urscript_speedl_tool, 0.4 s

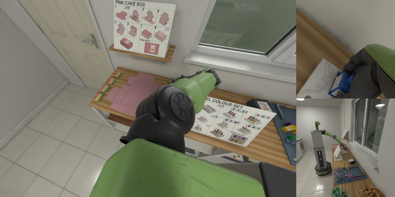R 364 734 591, 5 100 0, 27 -1 96, 29, tips 15 26 124, 23 70 126, 7 70 125, -10 44 55. Base. Head -72 56. Camera 1541, 0 83 56, 100 0 0

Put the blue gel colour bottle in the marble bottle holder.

speedl(in_tool([-0.001, -0.003, -0.001, -0.01, 0.00, 0.00]), a=5)
rq_move(173)
set_thumb([-0.002, -0.049, 0.013])
set_index([0.002, 0.032, 0.007])
set_middle([0.000, 0.028, 0.009])
set_ring([0.000, 0.000, 0.000])
set_base([0.000, 0.000, 0.000])
set_head([0.00, 0.00])
